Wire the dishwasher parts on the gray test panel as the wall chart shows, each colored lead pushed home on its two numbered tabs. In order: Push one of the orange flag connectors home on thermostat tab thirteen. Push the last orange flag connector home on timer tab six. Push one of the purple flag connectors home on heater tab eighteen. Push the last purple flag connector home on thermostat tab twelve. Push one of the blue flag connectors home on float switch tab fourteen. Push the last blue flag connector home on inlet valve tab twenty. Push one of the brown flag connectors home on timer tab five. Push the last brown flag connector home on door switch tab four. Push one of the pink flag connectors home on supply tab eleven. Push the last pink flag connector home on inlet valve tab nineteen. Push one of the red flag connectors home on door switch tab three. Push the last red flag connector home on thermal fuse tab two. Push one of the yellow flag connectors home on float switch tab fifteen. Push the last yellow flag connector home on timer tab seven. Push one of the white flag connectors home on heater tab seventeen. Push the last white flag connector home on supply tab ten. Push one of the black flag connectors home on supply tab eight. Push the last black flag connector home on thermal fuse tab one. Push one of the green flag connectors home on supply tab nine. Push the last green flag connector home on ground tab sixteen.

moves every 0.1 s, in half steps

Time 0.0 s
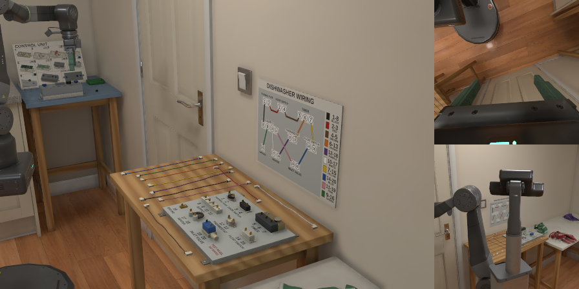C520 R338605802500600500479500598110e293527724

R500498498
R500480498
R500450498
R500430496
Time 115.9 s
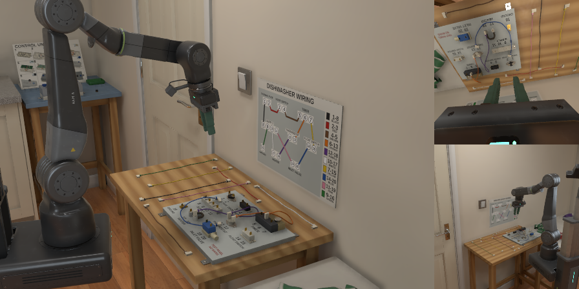C520 R492619607514599509458498591026e404526572

R493568513492434521500
R495568510489434517500
R497568510487434515500
R497568512485434513500
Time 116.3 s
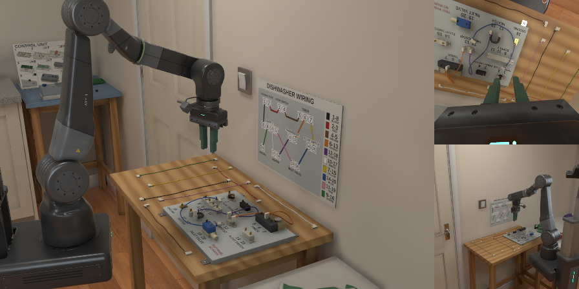C520 R491632610499600505424496565026e418529580

R499568512485436511500
R501568514483436512500
R505568514479436510500
R512568517475440508500
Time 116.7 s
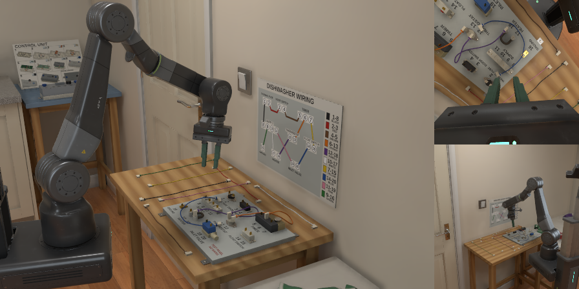C520 R492649613490598486402492516026e430535592

R518566522468444507500
R522564522466454505500
R526564518468468503500
R519556506478482500500
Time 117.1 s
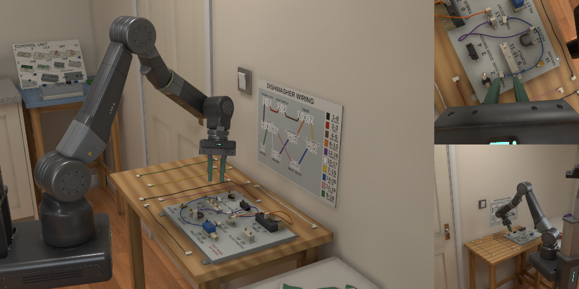C520 R497664618495591460402487484026e441547609

R508544497490492499500
R499526492
R497512494
hold
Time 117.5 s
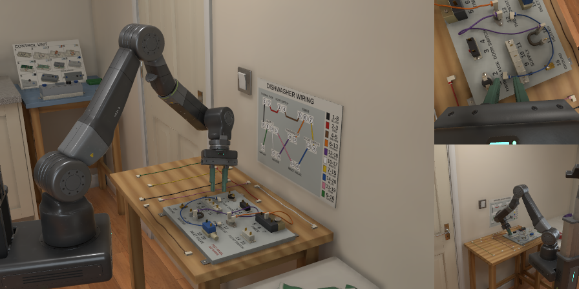C520 R498671617496589455403487481026e445551613

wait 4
R498498496
hold
R498498498
hold
hold
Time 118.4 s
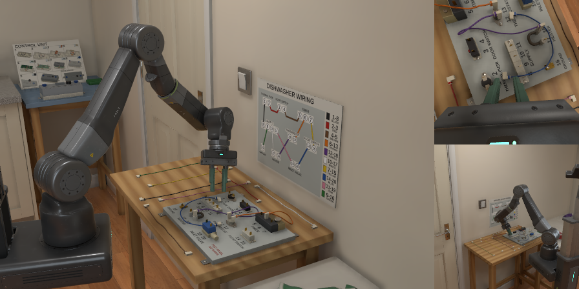C520 R498671617496590456403487481026e445551613

R499506494496496500500
R499514490492494501500
R497518490
R497514490
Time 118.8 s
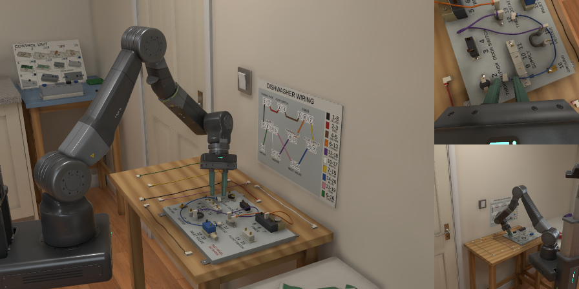C520 R498674616497588452403486479026e446553615

R499508490
R499506494
hold
R498500498
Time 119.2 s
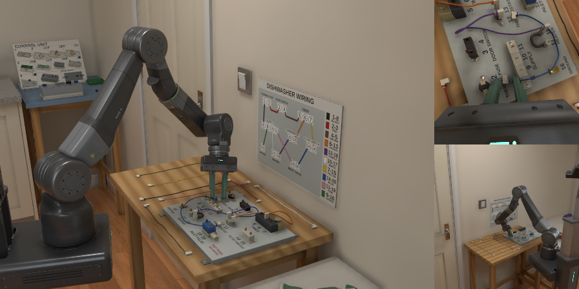C520 R498675615497588452403486479026e447553615

R498500498500500500474
hold
hold
hold
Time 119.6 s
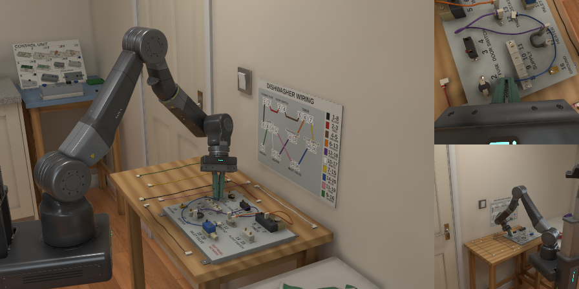C520 R498675615497588452403485479000e447553615

hold
hold
hold
hold
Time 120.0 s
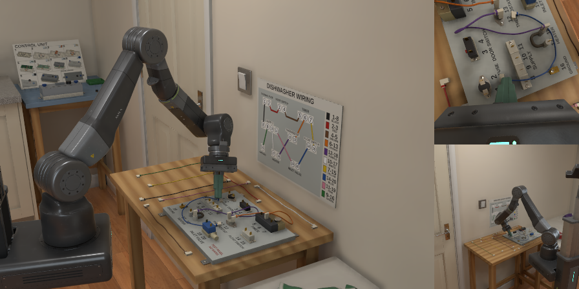C520 R498675615497588452403486479000e447553615

R498488502
R499478508
R499476510
R501482508500500500526
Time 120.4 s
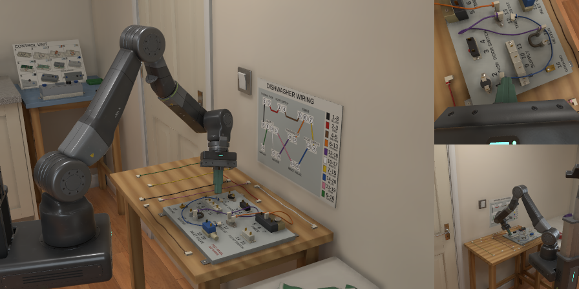C520 R498671617497588452403486479000e445552614

R500490504
hold
hold
hold
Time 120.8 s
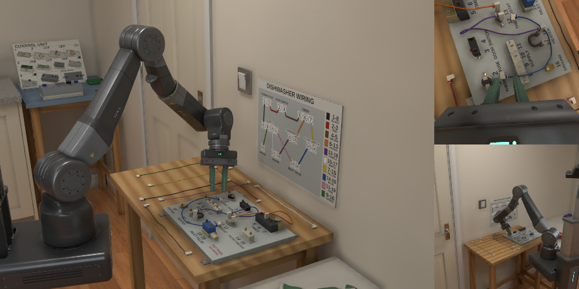C520 R498671618497588452403485479026e445552614

hold
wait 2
R505510492463498495500
R511518489431494492500
R507520493447496495500
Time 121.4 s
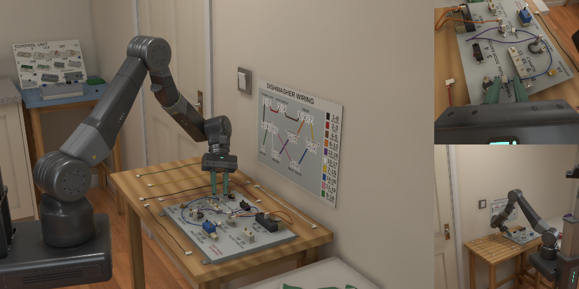C520 R499673617501570428403483482026e448561624

R501512488
R498506482
R499506488500498500474
hold
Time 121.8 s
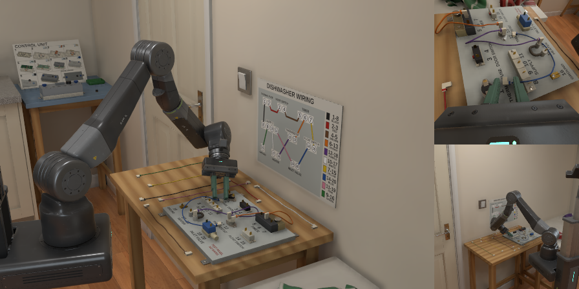C520 R500675614502567426403482482026e450564626

hold
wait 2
R498498498
hold
hold
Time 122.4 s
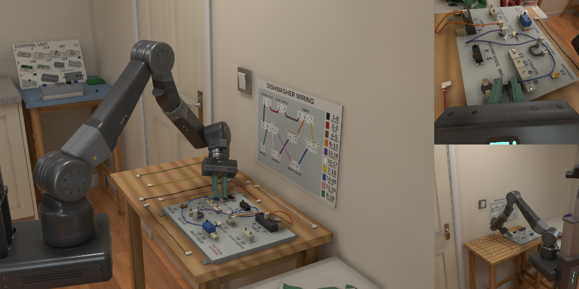C520 R500675614502567426403482482017e450564626

R497476494
R497450488502504500500
R498428482508514501500
R500418480516528503500
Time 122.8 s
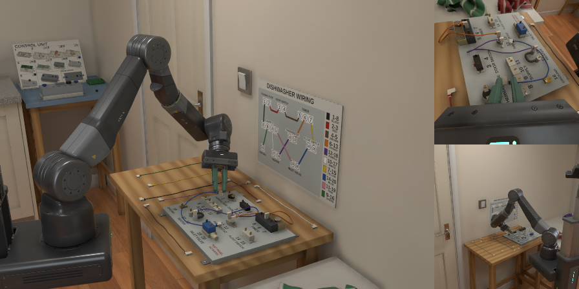C520 R499666612498569428403483486017e448558621

R500418482526542500500
R498424482532550499500
R499428484534554495500
R501430486533556491500
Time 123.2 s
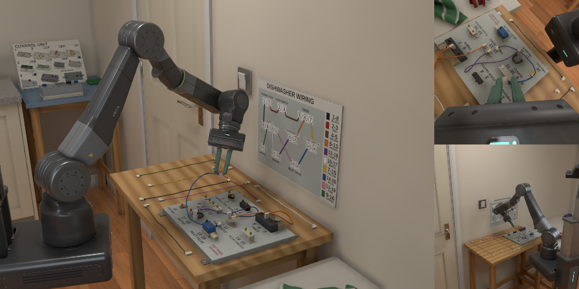C520 R500649609478583450403484517017e445547605

R501430486533556487500
R501428484531556483500
R501428484528556479500
R499430486528558477500
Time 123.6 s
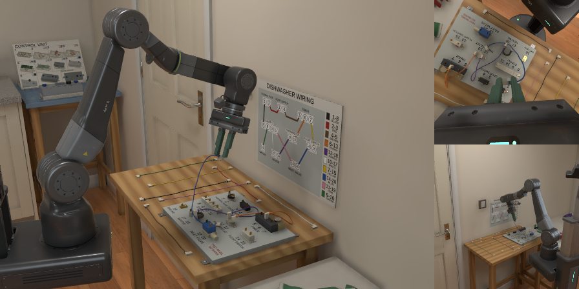C520 R500634606474595482416487553017e437537590

R499430486524558474500
R501428486520558472500
R501430486515558469500
R501430486513558467500
